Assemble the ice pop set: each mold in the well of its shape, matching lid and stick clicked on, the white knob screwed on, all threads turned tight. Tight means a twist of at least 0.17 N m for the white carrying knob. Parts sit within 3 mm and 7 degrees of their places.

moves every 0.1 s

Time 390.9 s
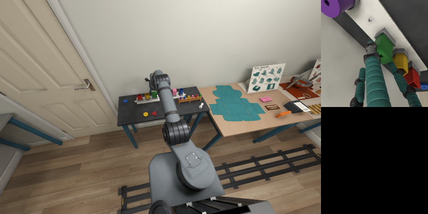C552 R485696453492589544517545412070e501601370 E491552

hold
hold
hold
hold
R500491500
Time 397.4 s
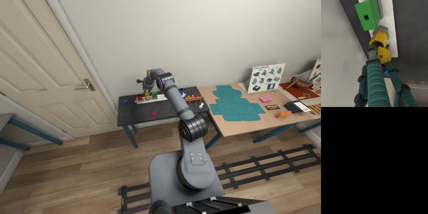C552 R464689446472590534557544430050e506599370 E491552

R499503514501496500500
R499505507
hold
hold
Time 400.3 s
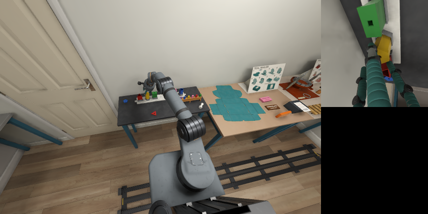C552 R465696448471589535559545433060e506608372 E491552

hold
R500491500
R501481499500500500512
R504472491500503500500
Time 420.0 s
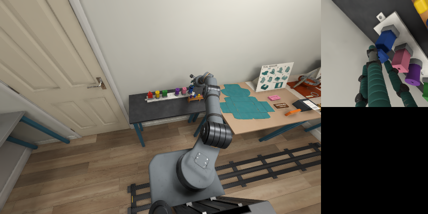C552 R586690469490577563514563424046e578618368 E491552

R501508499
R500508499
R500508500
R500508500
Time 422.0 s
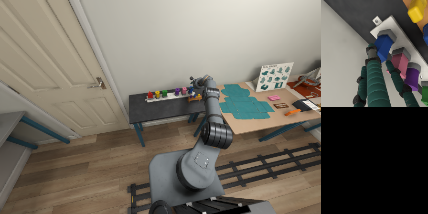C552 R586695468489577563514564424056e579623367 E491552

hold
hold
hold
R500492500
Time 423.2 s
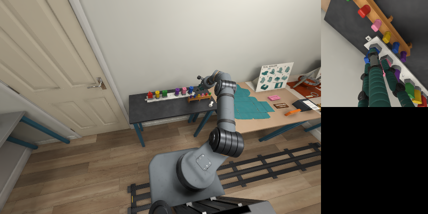C552 R598685448492586550516550415032e588602358 E491552

R512517478494500499500
R507519488
R503515495498500500500
R501508499
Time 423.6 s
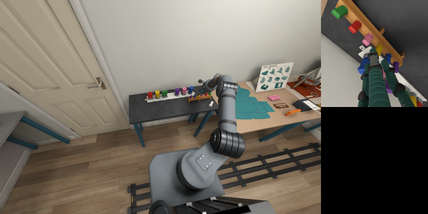C552 R602692442492589545516545412032e590603357 E491552

hold
hold
hold
R499505502
R498510504
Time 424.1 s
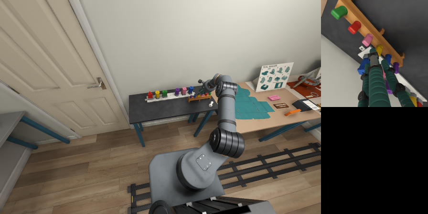C552 R602692442492589545516545412032e590604358 E491552

R498512506
R498512506
R499510506
R499508504500500500478
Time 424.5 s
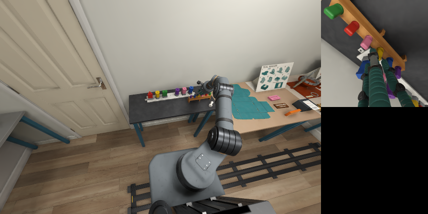C552 R601697444492589544516545412032e589609360 E491552

R500505502
R500504501
hold
hold
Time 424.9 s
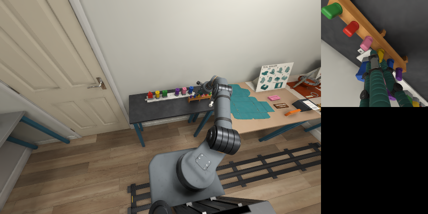C552 R601699446492589544516545412023e589611361 E491552

hold
hold
hold
hold
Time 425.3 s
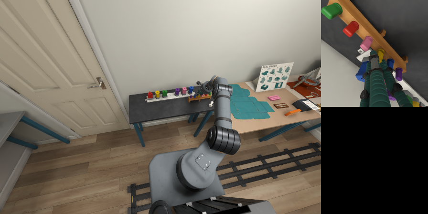C552 R601699445492589544516545412022e589611361 E491552

hold
R501492500e501497497
R500481501
R500467501
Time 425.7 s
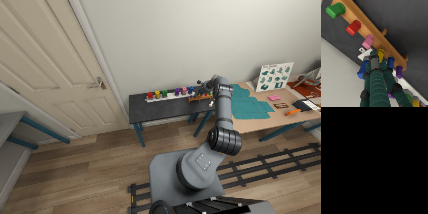C552 R601696445492589545516545412021e589609360 E491552

R498458500
R493451500
R486450501
R470465501
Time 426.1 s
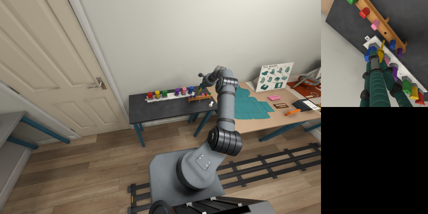C552 R598676446492589545516545412021e587595358 E491552

R453482503
R444494504e470488501
R443498504e470494501
R444499503e469494503
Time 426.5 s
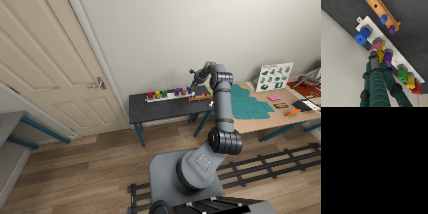C552 R577671447493589544516545412021e575589358 E491552

R445499503
R443500503
R443500503500499500500
R444499503
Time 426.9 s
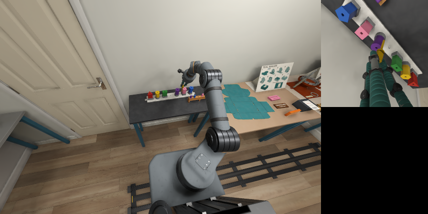C552 R552671449492589544516545412021e561586360 E491552

R445499503
R444499503
R443499503e465506505
R444500503
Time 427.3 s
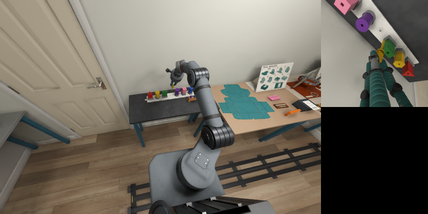C552 R528670450492589544517545412021e546587362 E491552

R445500503
R446499503500499500500
R448500503
R455501503
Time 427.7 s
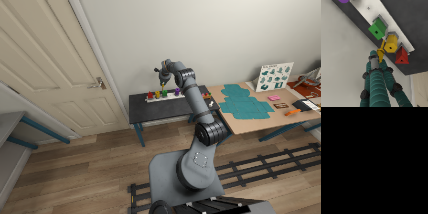C552 R507670451492589544517545412021e530590365 E491552

R464503502
R477507502
R488510501
R496508500
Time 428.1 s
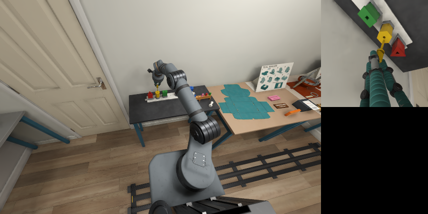C552 R493673452492589544517545412021e522593367 E491552

hold
hold
hold
hold
hold
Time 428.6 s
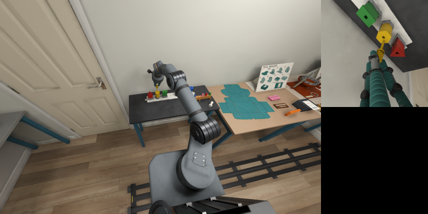C552 R493673452492589544517545412021e521594367 E491552

R500503501
R501507502
R501509503
R500510502
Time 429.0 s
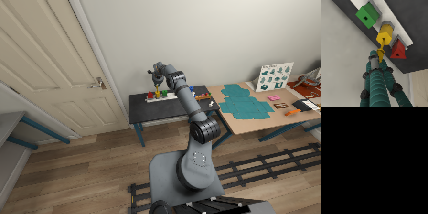C552 R493676453492589544517545412021e521595368 E491552

R500511500
R501515500
R501521500
R500526500
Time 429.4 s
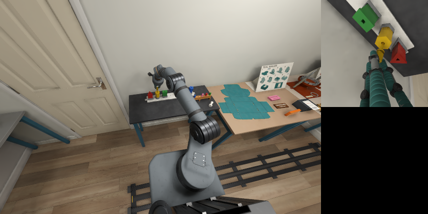C552 R493683453492589544517545412021e521599369 E491552

R500523500
R500517500
R500511499
R500508499
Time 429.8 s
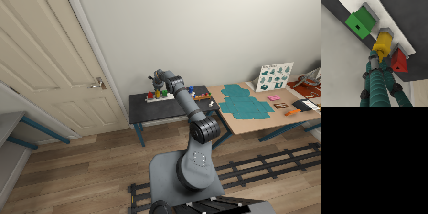C552 R493690453492589545517545413021e521604369 E491552

R500510498
R500513498
R500514498
hold
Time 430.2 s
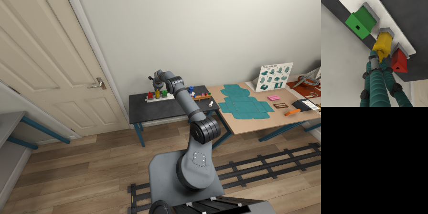C552 R493690454491589546517547413021e521605370 E491552

R500513498
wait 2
R500507498
R500502498498500499510
R500501498e500501499
